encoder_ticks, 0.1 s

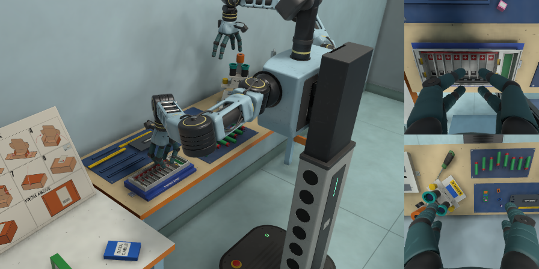R joints 125 35 -103 94 -61 96 147, 456 -130 317, 0 0 -100, 0 100 0, 112, tips 19 -66 131, 19 66 131, -19 66 131, -19 -66 131. L joints 98 101 -110 132 -100 81 -58, 318 377 74, 0 0 -100, 0 -100 0, 21, tips 19 19 131, 19 -18 131, -19 -19 131, -19 20 131. Torso joints 633. Base. Camera -564 1216 901, 56 -66 -51, -75 -66 3
3471,2446,878,3116,1352,3143,3723,112,19,-66,131,19,66,131,-19,66,131,-19,-66,131,3158,3193,793,3545,912,2975,1390,21,19,19,131,19,-18,131,-19,-19,131,-19,20,131,633,0,0,2048

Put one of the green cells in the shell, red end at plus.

3471,2446,878,3116,1352,3143,3723,112,19,-66,131,19,66,131,-19,66,131,-19,-66,131,3143,3086,798,3602,909,2968,1553,24,19,20,131,19,-20,131,-19,-20,131,-19,21,131,633,0,0,2048
